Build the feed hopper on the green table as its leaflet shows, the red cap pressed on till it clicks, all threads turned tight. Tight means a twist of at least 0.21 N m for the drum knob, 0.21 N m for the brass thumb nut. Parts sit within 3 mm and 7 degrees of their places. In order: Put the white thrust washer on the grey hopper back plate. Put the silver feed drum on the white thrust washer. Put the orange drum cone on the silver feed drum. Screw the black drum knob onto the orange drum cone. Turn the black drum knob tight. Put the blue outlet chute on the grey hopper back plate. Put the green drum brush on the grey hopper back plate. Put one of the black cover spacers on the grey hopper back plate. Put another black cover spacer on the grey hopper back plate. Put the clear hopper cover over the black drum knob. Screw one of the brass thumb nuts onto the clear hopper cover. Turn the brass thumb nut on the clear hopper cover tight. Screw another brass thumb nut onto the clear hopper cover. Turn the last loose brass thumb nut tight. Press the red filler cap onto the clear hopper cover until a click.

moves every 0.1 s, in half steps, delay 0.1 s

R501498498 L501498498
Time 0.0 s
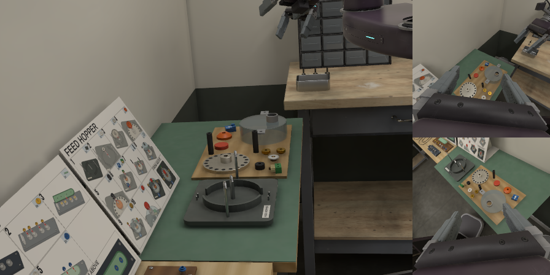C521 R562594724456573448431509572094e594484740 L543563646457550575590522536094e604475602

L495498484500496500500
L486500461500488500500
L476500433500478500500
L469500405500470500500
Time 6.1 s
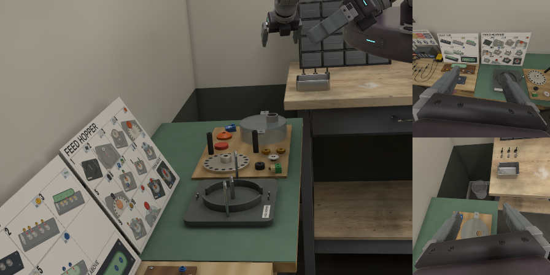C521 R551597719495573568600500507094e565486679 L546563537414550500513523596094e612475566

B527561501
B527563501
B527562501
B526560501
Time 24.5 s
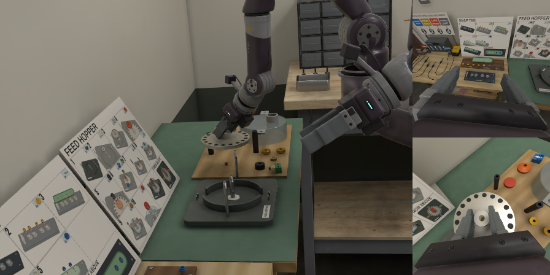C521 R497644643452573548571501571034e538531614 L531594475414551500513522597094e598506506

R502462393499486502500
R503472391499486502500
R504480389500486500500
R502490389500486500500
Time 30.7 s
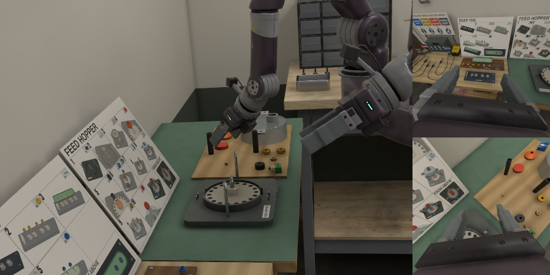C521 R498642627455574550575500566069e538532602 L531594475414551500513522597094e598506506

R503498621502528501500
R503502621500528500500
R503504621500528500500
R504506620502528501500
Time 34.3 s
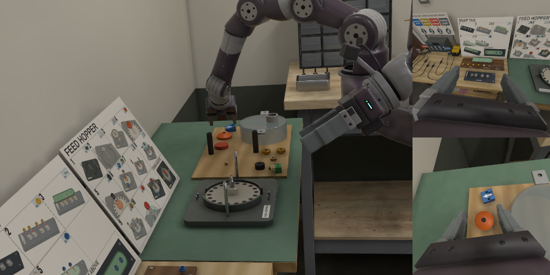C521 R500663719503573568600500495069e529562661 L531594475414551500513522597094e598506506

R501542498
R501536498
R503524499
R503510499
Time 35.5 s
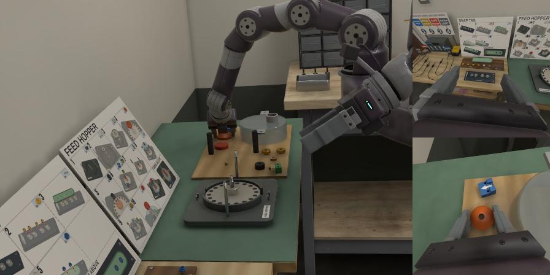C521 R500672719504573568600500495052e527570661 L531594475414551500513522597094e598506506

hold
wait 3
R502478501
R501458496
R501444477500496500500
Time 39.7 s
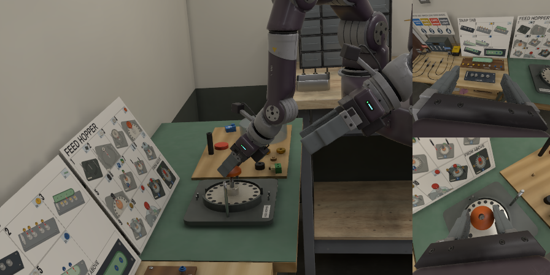C521 R498651592443573538554499584052e545542581 L531594475414551500513522597094e598506506

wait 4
R501506503
R501512503
R501516503
R501516503
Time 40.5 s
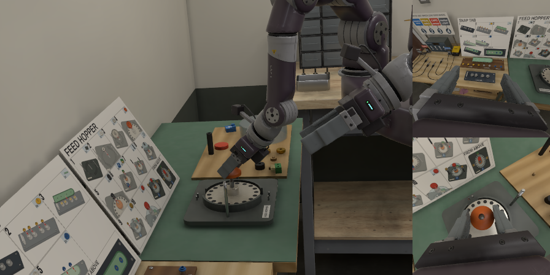C521 R498653592443573538555499584052e544544580 L531594475414551500513522597094e598506506

R501524503
R502530501
R502530501
R502522501
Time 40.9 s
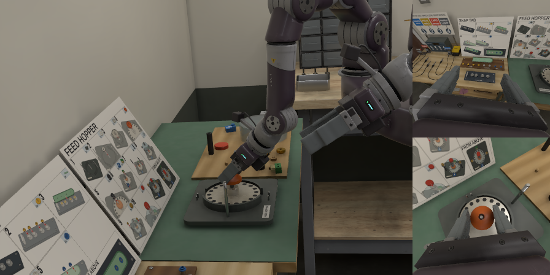C521 R498658592443573538555499584052e543548579 L531594475414551500513522597094e598506506

R501512503
R503504503
hold
hold
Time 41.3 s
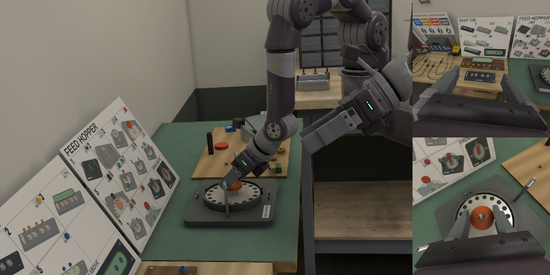C521 R498661592443573538555499584052e542551579 L531594475414551500513522597094e598506506

R501500503
hold
R501500503500500500511
hold
hold
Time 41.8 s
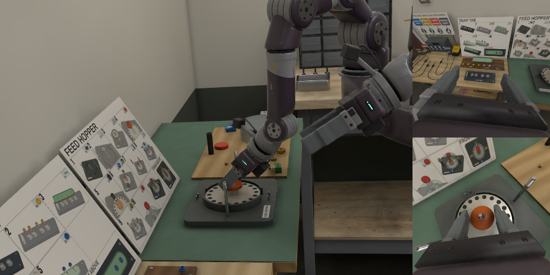C521 R498662592443573538555499584063e542551578 L531594475414551500513522597094e598506506

hold
R502496501
R501480503
R504462506499500497480
R513454519496502486500
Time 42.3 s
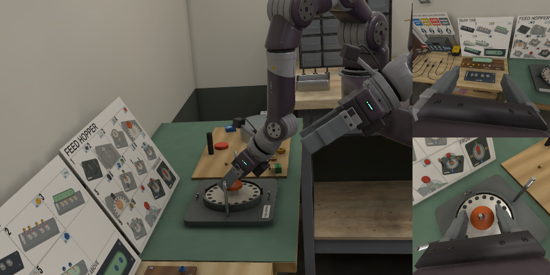C521 R498659592443573538554499584062e543547580 L531594474414551500513522597094e598506506

R520456534494502475500
R523462544492504468500
R526468549493506464500
R527470551494506462500
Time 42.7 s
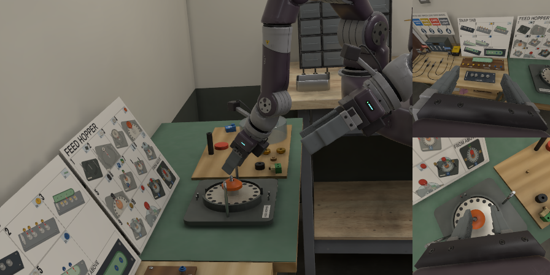C521 R502651599458584535555493583043e542534589 L531594475414551500513522597094e598506506

R530470550492508461500
R531472551492510461500
R533476553489510463500
R535482560487510464500
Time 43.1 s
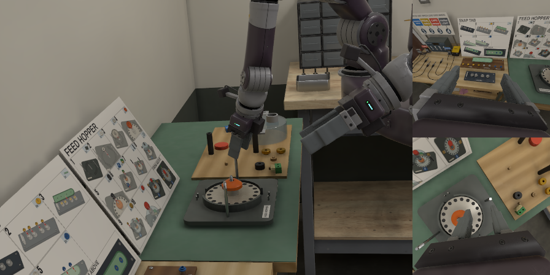C521 R508645609483594531557483581043e539524601 L531594475414551500513522597094e598506506

R537490565484512467500
R538504574480512472500
R540518581475512479500
R541534586475512487500
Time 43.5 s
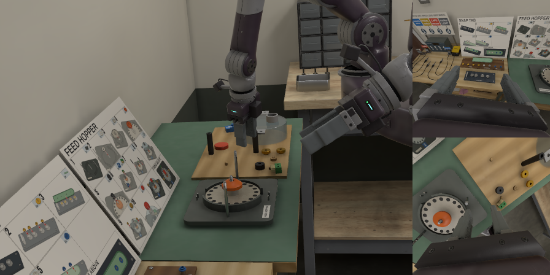C521 R515644622506598519559482579043e535522617 L531594475414551500513522597094e598506506

R538546582476510496500
R533554572478508503500
R524556559483504507500
R513552536494502513500
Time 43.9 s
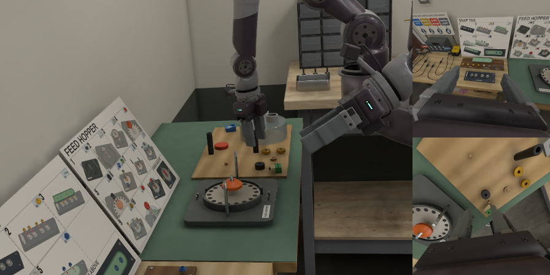C521 R522652637509600502564493577043e532527632 L531594475414551500513522597094e598506506

R503546516501500515500
R499528502502500511500
R497510497
hold
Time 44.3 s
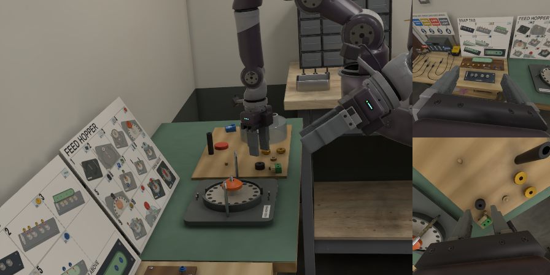C521 R524662642501600499565500576043e529535640 L531594475414551500513522597094e598506506

hold
R502500501
hold
hold
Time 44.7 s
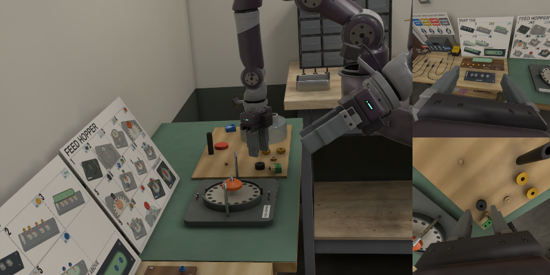C521 R523662641501600500565500576043e529535640 L531594475414551500513522597094e598506506

hold
hold
hold
hold
R503498499
hold
R503498499
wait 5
R502514501501500503500
R502528501
R502540501
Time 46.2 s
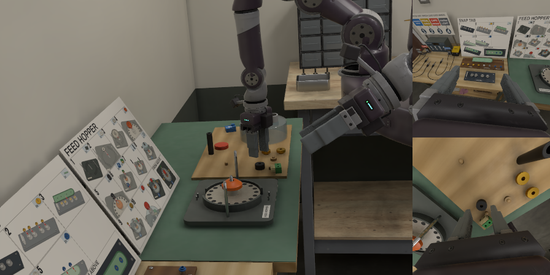C521 R523663641500600500565500576043e528536640 L531594475414551500513522597094e598506506

R501544503
R501538503
R502526501
R500512500
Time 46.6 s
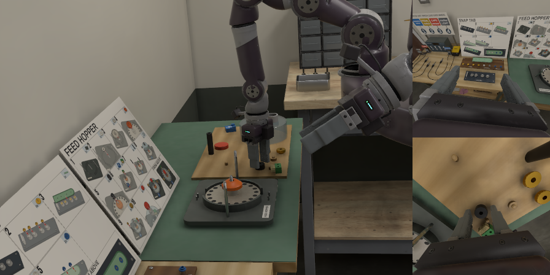C521 R523672641500600500565500576043e524545641 L531594475414551500513522597094e598506506

hold
hold
R502498501500500500460
R502498501500500500460
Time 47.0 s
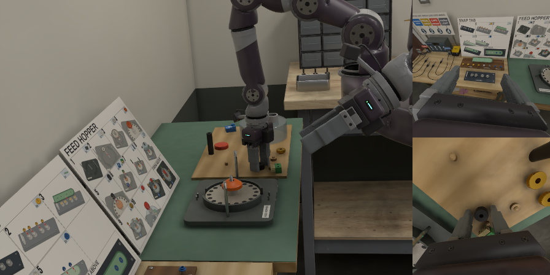C521 R523674641500600500565500576042e523546641 L531594475414551500513522597094e598506506

R502500501500500500472
hold
hold
hold
R503480499
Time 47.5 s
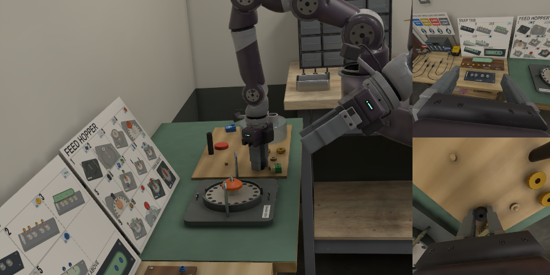C521 R523674642500600500565500576028e523546641 L531594475414551500513522597094e598506506

R501460496499498502500
R496438482499494502500
R487426464500490500500
R478422446501484498500
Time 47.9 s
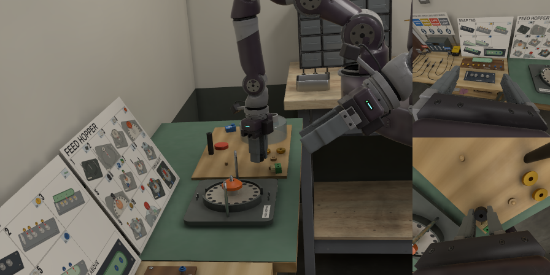C521 R522665639499600500563501578028e526539639 L531594475414551500513522597094e598506506

R472426432501480498500
R469432424500478500500
R466438419500476500500
R464452412498474499500
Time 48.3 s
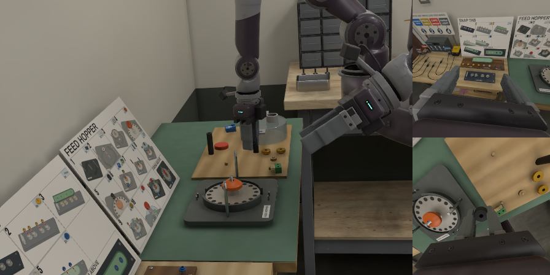C521 R515648623499600501549500587028e534523622 L531594475414551500513522597094e598506506

R460468406498472499500
R457492401498472499500
R459512404498472499500
R461524409498474499500
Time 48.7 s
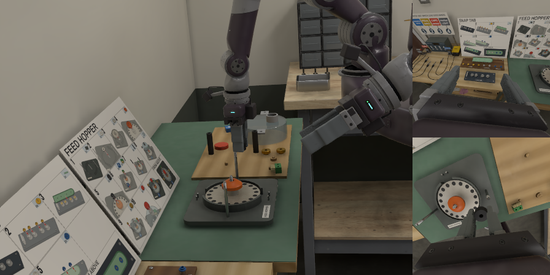C521 R506646604500600501531499595028e534524609 L531594475414551500513522597094e598506506

R465528421497476501500
R477530444499482502500
R487526468499490502500
R496518488
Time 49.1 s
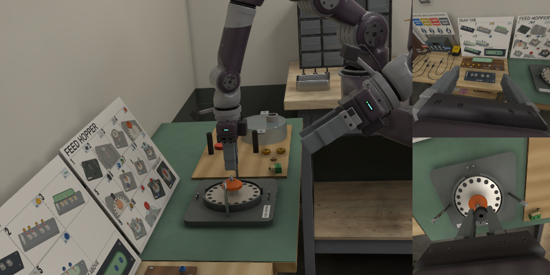C521 R501651592500600501519499598028e531530601 L531594475414551500513522597094e598506506

R501508498
hold
hold
hold
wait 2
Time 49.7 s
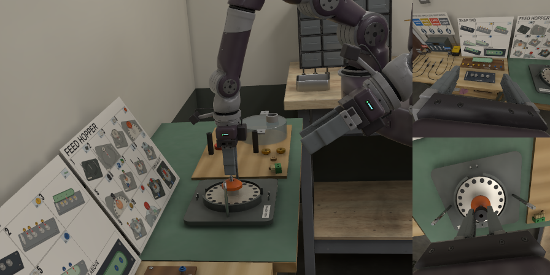C521 R501653591499600501518499598028e530533600 L531594475414551500513522597094e598506506

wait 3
R501500503
hold
R501498503
hold
hold
R500504500498500499500
R498512499
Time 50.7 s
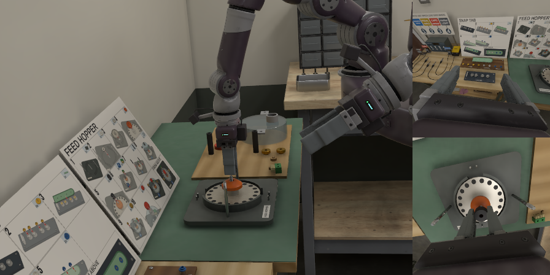C521 R500654591499600500518500598028e530533600 L531594475414551500513522597094e598506506

R497514501498500499500
R499514502
R501514503
R501516503
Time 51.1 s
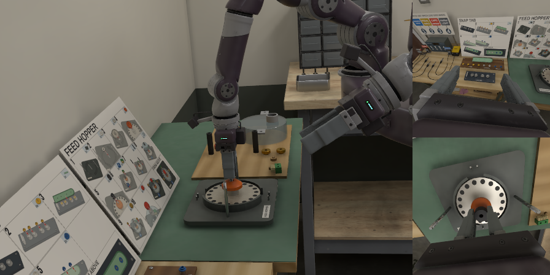C521 R500656591500600500518500598028e529535600 L531594475414551500513522597094e598506506

R499516502
hold
hold
R499504502500546500500
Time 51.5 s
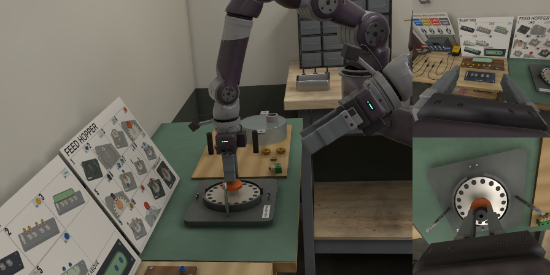C521 R500658591500600500518500598028e528537600 L531594475414551500513522597094e598506506

R499504502498592499500
R499504502498614499500
R499502504500616500500
R499502504500618500500
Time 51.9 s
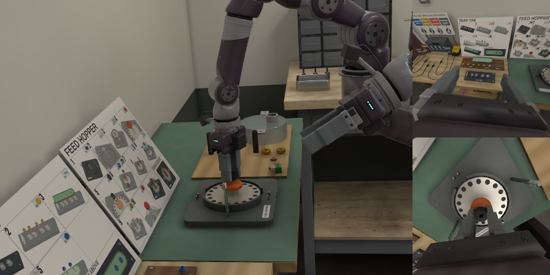C521 R500658591500600500579500561028e528537600 L531594475414551500513522597094e598506506

R499502504498618499500
R499502502498618499500
R499502502500616500500
R499502502500616500500
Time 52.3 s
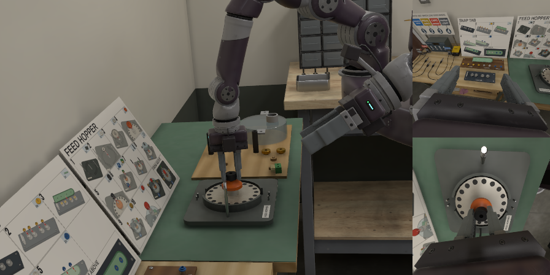C521 R500658591500600500598500482028e528537600 L531594475414551500513522597094e598506506

R499502502498616499500
R499502502498618499500
R499502504500618500500
R499502502500616500500
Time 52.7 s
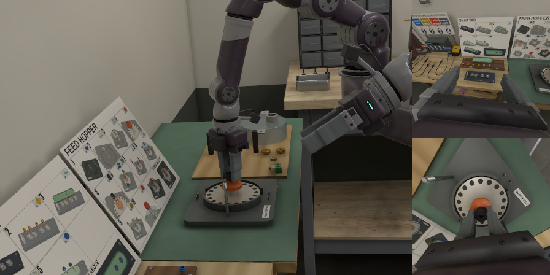C521 R500658591500600500553500415028e528537600 L531594475414551500513522597094e598506506

R499502502498616499500
R499502502498618499500
R499502502498618499500
R499502502498616499500
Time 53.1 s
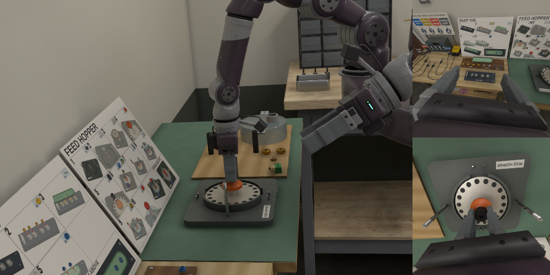C521 R500658591500600500473500404028e528537600 L531594475414551500513522597094e598506506

R499502502498618499500
R499502502498618499500
R499502502498618499500
R499502502500616500500
